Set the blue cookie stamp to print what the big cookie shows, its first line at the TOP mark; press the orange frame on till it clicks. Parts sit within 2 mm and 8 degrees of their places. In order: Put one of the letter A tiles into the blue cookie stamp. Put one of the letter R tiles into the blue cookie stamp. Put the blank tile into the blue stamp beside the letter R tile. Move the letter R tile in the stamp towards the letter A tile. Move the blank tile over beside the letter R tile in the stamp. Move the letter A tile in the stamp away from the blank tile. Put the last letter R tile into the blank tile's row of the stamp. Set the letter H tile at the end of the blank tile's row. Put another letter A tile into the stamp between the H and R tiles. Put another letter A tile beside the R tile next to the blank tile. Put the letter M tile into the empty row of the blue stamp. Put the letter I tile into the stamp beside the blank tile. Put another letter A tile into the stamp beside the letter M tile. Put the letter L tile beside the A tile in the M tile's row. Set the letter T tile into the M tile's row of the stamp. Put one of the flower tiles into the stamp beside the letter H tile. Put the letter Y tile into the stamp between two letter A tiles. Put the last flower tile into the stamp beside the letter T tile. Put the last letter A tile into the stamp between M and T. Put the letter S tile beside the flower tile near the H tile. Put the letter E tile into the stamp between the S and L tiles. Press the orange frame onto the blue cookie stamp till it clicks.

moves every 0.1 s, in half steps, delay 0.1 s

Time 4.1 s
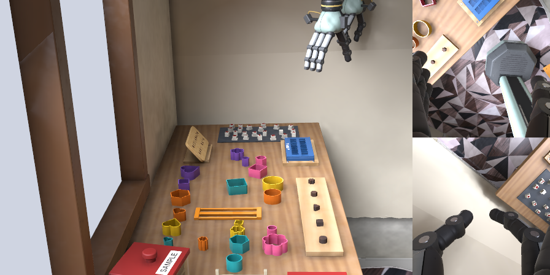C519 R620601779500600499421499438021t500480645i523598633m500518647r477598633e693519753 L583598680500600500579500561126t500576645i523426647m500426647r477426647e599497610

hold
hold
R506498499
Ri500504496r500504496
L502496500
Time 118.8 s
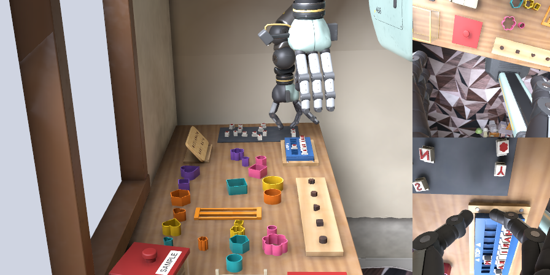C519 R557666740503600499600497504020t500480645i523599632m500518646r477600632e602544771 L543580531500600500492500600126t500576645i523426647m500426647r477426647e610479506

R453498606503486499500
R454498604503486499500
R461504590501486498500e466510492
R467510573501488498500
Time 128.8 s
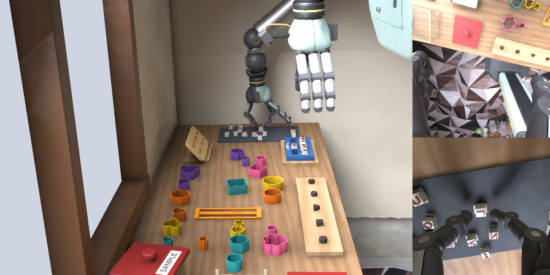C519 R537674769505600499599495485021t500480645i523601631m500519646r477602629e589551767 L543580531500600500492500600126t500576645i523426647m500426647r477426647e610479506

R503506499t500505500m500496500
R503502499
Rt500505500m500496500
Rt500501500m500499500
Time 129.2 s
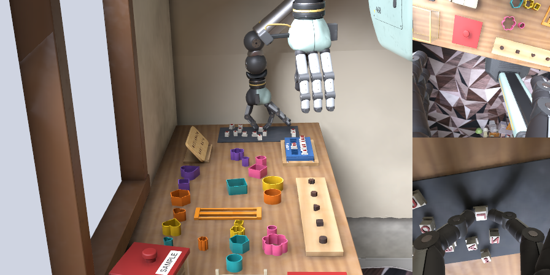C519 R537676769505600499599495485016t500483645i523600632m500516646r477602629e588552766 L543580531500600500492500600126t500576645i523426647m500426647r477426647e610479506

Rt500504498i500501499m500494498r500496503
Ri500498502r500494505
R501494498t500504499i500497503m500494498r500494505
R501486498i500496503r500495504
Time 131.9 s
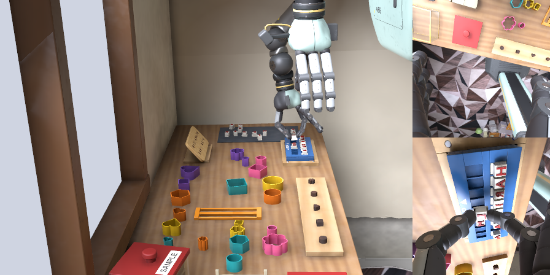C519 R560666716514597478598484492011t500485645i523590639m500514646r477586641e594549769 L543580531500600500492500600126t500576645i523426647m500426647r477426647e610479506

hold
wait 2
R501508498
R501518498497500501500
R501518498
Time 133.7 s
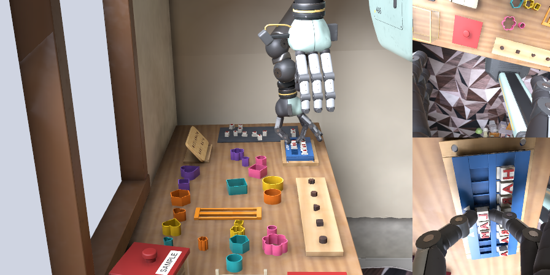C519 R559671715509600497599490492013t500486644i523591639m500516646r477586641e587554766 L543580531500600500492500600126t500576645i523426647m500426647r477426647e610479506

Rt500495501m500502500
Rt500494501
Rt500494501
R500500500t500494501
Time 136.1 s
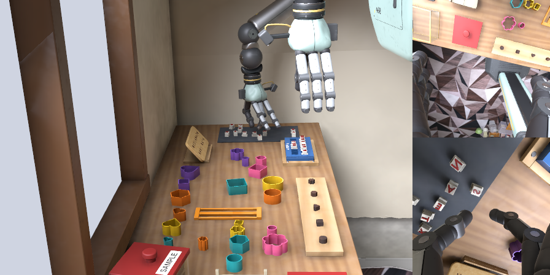C519 R528666746503600494549493413021t500479645i523598633m500518646r477600632e587551766 L543580531500600500492500600126t500576645i523426647m500426647r477426647e610479506

R435502566502560501500r500503497
R449510553502550501500
R467520535503532499500r500501499
R481526520502518501500
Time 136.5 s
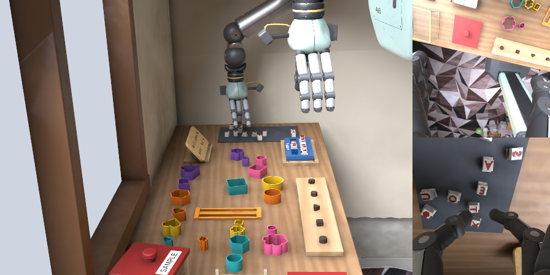C519 R515668760500600494509494401021t500479645i523598633m500518646r477602629e578554762 L543580531500600500492500600126t500576645i523426647m500426647r477426647e610479506

R494516508502508501500
hold
R503498499
hold
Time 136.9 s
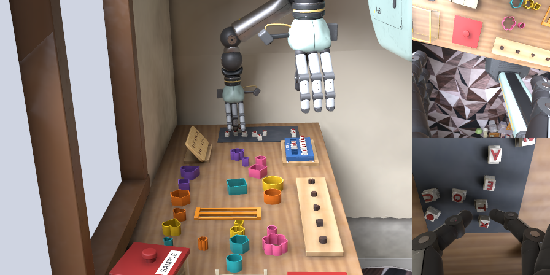C519 R513671761500600495503495400021t500479645i523598633m500518646r477603629e575557759 L543580531500600500492500600126t500576645i523426647m500426647r477426647e610479506

hold
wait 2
R504496497
hold
hold
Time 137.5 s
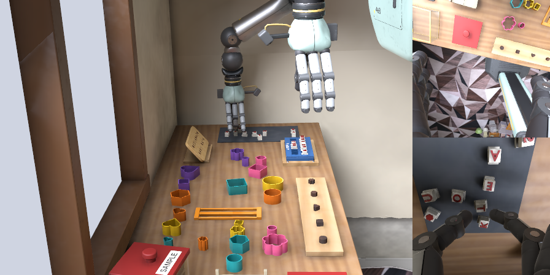C519 R513671761500600495503495400021t500479645i523598633m500518646r477603629e575557759 L543580531500600500492500600126t500576645i523426647m500426647r477426647e610479506

hold
R501512498
R504524497
R504522497
R501512498t500502500m500499500
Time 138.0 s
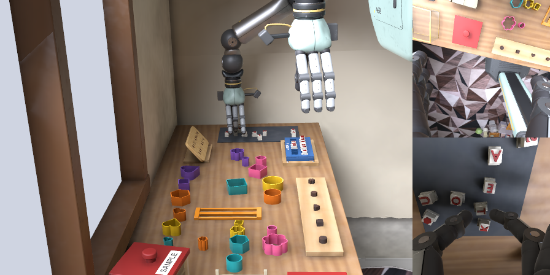C519 R513673761500600495503495400021t500479645i523598633m500518646r477603629e574558759 L543580531500600500492500600126t500576645i523426647m500426647r477426647e610479506

R503506499t500505500m500496500
R503502499t500505500
Rt500505500m500496500
Rt500502499m500497499r500499501
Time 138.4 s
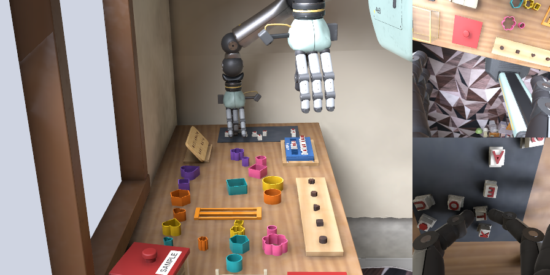C519 R514676761500600495503495400017t500482645i523598633m500516646r477603629e574560758 L543580531500600500492500600126t500576645i523426647m500426647r477426647e610479506

Rt500504498i500502498m500494498r500495505
Ri500499500r500494505
R503492499t500504499i500498501r500494505
R503486499i500499501r500494505
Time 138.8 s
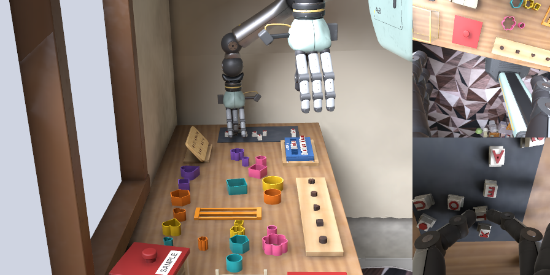C519 R513676761500600495503495400011t500485644i523596635m500514646r477599632e574560758 L543580531500600500492500600126t500576645i523426647m500426647r477426647e610479506

R503476499r500494505
R504464496499504502500i500502499r500496503
R515454479501516503500r500499500
R532450460503530504500
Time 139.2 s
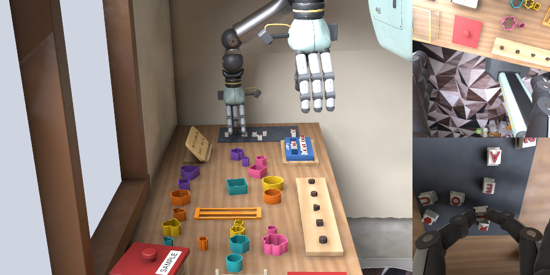C519 R514672761500600495503495400011t500485645i523594637m500514646r477593637e576557760 L543580531500600500492500600126t500576645i523426647m500426647r477426647e610479506

R550462433504548506500
R563480415505562507500i500499501m500494498
R568492406507568508500
R566498406507570508500
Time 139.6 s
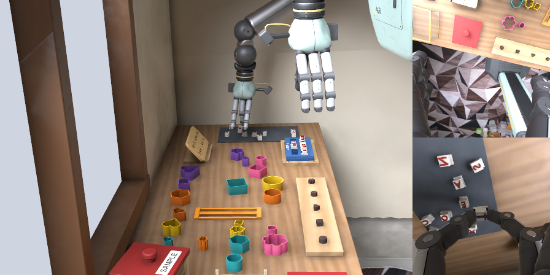C519 R523664748495600499469497405011t500485645i523594637m500514646r477589640e587552766 L543579531500600500492500600126t500576645i523426647m500426647r477426647e610479506

R566500406506570505500
R566500406507570504500e475518487
R565500407508568502500e457526478
R561498410508568502500e445536468
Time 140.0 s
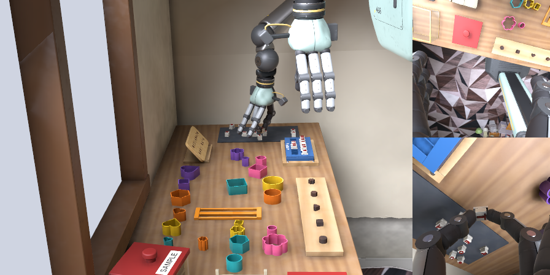C519 R537664728492599509426500433011t500485645i523593637m500513646r477589640e588553766 L543580531500600500492500600126t500576645i523426647m500426647r477426647e610479506

R562500413509568500500e435548456
R561500414507566499500e428550443
R553502422507560499500e427540441
R544504435508552497500e428528439
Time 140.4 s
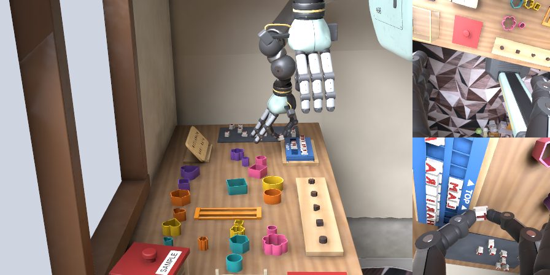C519 R551664708499598517403503477011t500485645i523593637m500513646r477589640e575562758 L543580531500600500492500600126t500576645i523426647m500426647r477426647e610479506

R534508455505538498500e446514452
R522510473503522499500e470508471
R513508488501510498500e485504486
hold
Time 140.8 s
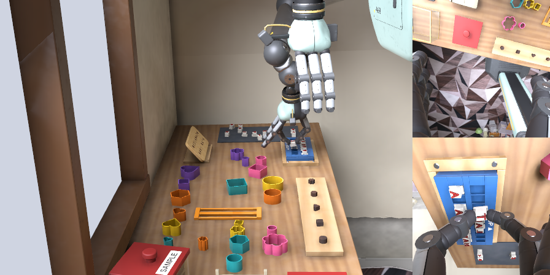C519 R558666698505598521400504506011t500485645i523593637m500513646r477589640e563566748 L543580531500600500492500600126t500576645i523426647m500426647r477426647e610479506

hold
hold
hold
hold
hold
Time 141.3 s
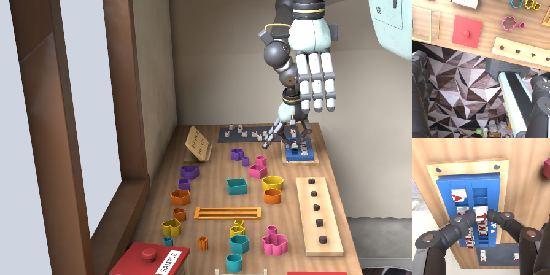C519 R558666697506598521400505507011t500485645i523593637m500513646r477589640e563566747 L543580531500600500492500600126t500576645i523426647m500426647r477426647e610479506

R502500501
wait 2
R503508499
R504518500498502499500e498500499
R504518500
R502510501499500502500
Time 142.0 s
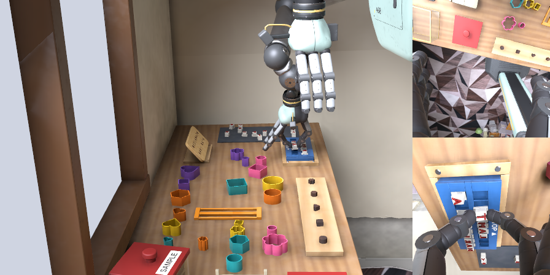C519 R559668697507598521400506507011t500485645i523593637m500513646r477589640e563567747 L543580531500600500492500600126t500576645i523426647m500426647r477426647e610479506

R502506501
R501502498
R499500497
R499500497497500501500
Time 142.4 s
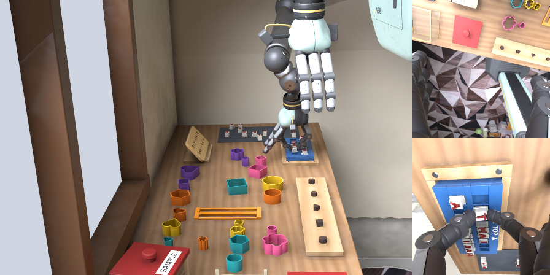C519 R559670697506598520400505507011t500485645i523593637m500513646r477589640e563567747 L543580531500600500492500600126t500576645i523426647m500426647r477426647e610479506

R504504500479502510500
R510506507464504518500t500503499m500496499r500504497
R507502513472502515500t500501500m500499500r500501499
Rt500499500m500501500r500501500
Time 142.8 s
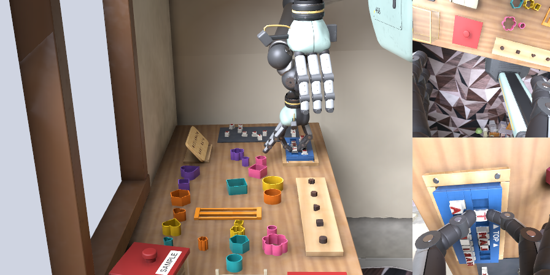C519 R559671697500600507400500509011t500485644i523593637m500514646r477589640e573564756 L543580530500600500492500600126t500576645i523426647m500426647r477426647e610479506

R500500500
Rt500498500
Rt500498500m500501499
Rt500496500m500502499
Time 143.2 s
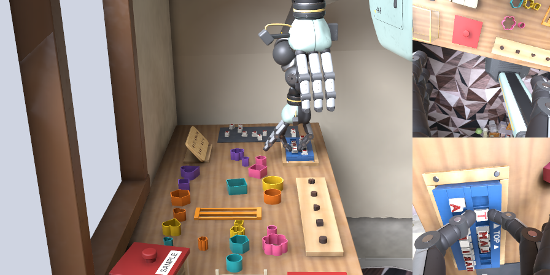C519 R559671698497600502400497508013t500485644i523593637m500515646r477588640e578562759 L543580531500600500492500600126t500576645i523426647m500426647r477426647e610479506

Rm500502500
Rt500496501
hold
R500498500t500497501
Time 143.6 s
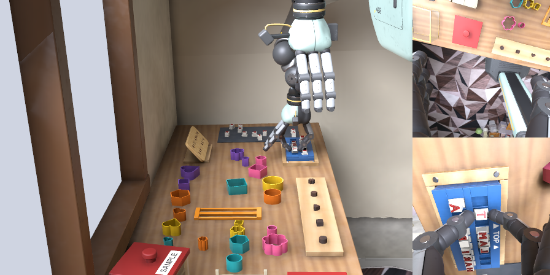C519 R559671698497600502400497509017t500482644i523593637m500517646r477589640e578562759 L543580531500600500492500600126t500576645i523426647m500426647r477426647e610479506

R500494500
R502492501
Rt500499500i500505496r500506496
R503496499t500501500m500501501r500510493
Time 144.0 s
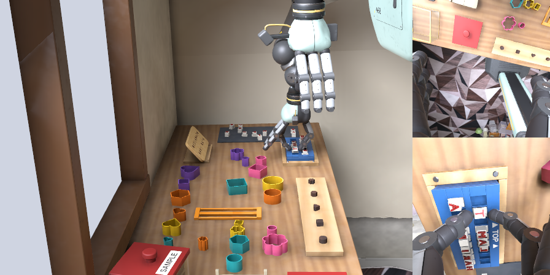C519 R559670698497600502400497509020t500480645i523593637m500517646r477589640e578562760 L543580531500600500492500600126t500576645i523426647m500426647r477426647e610479506

hold
Ri500504497r500505496
R500500500502500501500t500501500i500507494m500499500r500506494
R501500498516500499500i500504497r500504497
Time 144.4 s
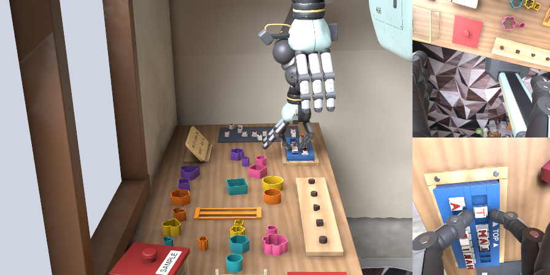C519 R559670698497600502400497509020t500480645i523596635m500518647r477597634e578561760 L543580531500600500492500600126t500576645i523426647m500426647r477426647e610479506

R503500495530498499500i500504496r500504496e421534435
R499500493536498500500i500503497e415548419
R497500496527498500500e452548440
hold
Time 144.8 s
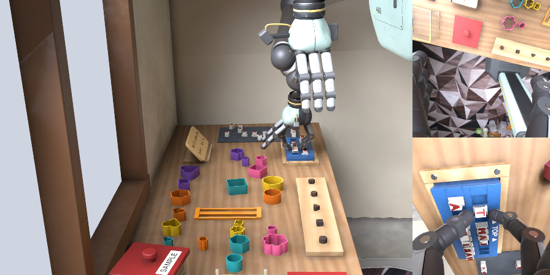C519 R559670698498598519400496507019t500481645i523601631m500517647r477601631e566568749 L543580531500600500492500600126t500576645i523426647m500426647r477426647e610479506

R504500502r500501499
hold
hold
R502498501492498503500e512482520
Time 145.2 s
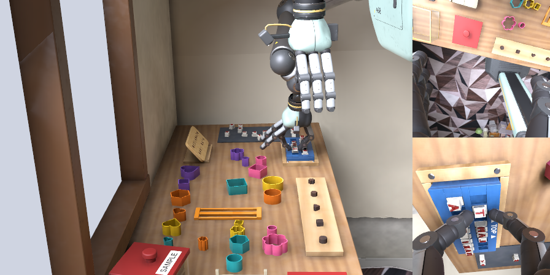C519 R559670697498597524400496507019t500481645i523602629m500517647r477602629e564571746 L544579531500600500492500600126t500576645i523426647m500426647r477426647e610479506

R504496500483496503500e528466539
hold
R504498500495498502500
hold
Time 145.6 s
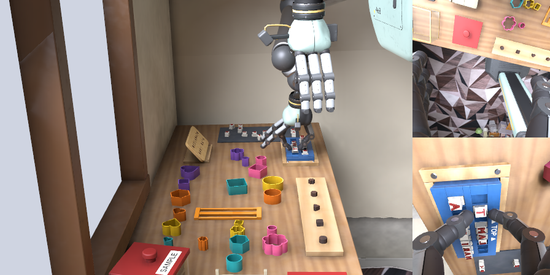C519 R559670697496598517400495505019t500481645i523603629m500517647r477602629e567567751 L543580531500600500492500600126t500576645i523426647m500426647r477426647e610479506

hold
hold
R500498500499502497500
hold
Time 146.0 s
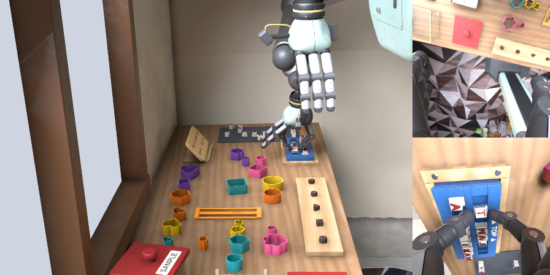C519 R559670697496599516400495504019t500481645i523603629m500517647r477602629e568567752 L543580531500600500492500600126t500576645i523426647m500426647r477426647e610479506

R500500500
R503504499
R503506499
R502506501
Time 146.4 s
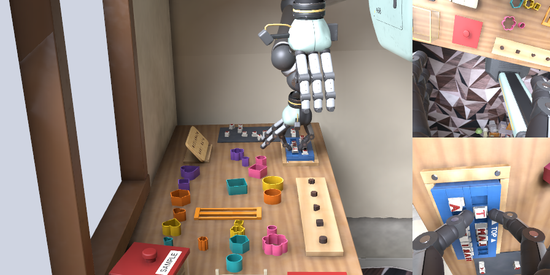C519 R559670697497599516400496505019t500481645i523603629m500517647r477602629e568567751 L543580531500600500492500600126t500576645i523426647m500426647r477426647e610479506

Rt500502500m500498500
Rt500505500m500495500
Rt500503499i500499501m500495498r500499502
Rt500504498i500494505m500494497r500496504
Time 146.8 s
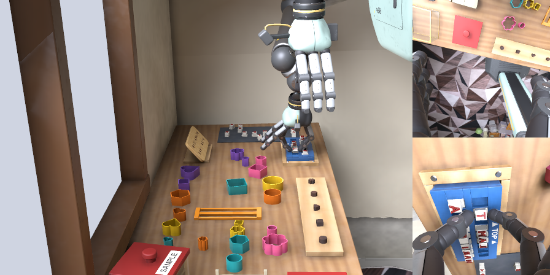C519 R559671697497599516400496505016t500482645i523603629m500516647r477602629e568567751 L543580531500600500492500600126t500576645i523426647m500426647r477426647e610479506

Rm500496498r500494505
R500500500t500502499i500494505m500499500r500494505
Ri500494505r500494504
Ri500494504r500494504
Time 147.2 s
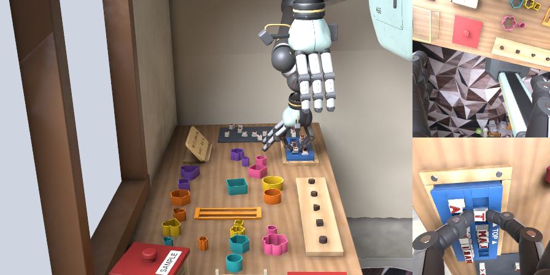C519 R559671697497599516400496505013t500482645i523598633m500512645r477598633e568567751 L543580531500600500492500600126t500576645i523426647m500426647r477426647e610479506

Ri500496503
Rr500497502
Ri500499501
R500496500
R500492500
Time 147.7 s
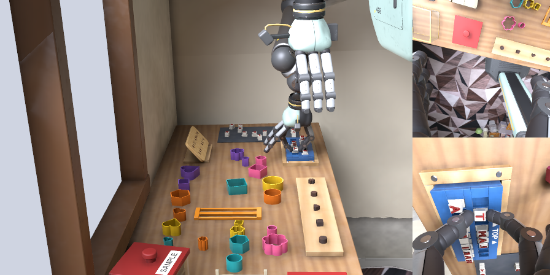C519 R559671697497599516400496505013t500482645i523592638m500513646r477591637e568567751 L543580531500600500492500600126t500576645i523426647m500426647r477426647e610479506

R500486500i500501499
R502482501t500503499m500498499
R503480499i500500499m500497499
R504482500496500498500i500499500
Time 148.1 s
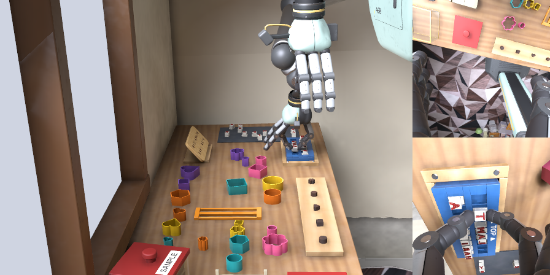C519 R559669697497599516400496505012t500483644i523592638m500513646r477591638e568566752 L543580531500600500492500600126t500576645i523426647m500426647r477426647e610479506

R504488506479504492500
R500496509463506485500
R500498509470504489500
hold
